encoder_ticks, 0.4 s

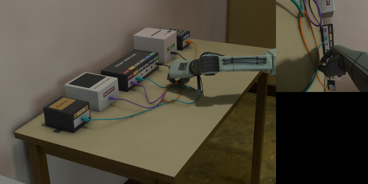R joints -20 8 85 -61 -70 23, 626 -22 18, 4 -74 -67, 98 -11 18, 0, tips 25 62 144, 27 87 152, 7 49 77, -13 45 71. Torso joints 665. Base. Camera 341 1756 805, 24 -88 -42, -97 -24 -5
1824,2143,3015,1350,1249,2314,0,25,62,144,27,87,152,7,49,77,-13,45,71,665,0,0,2048

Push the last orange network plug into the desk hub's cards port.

1827,2145,3039,1363,1240,2264,0,27,75,137,28,73,149,7,49,77,-13,45,71,665,0,0,2048
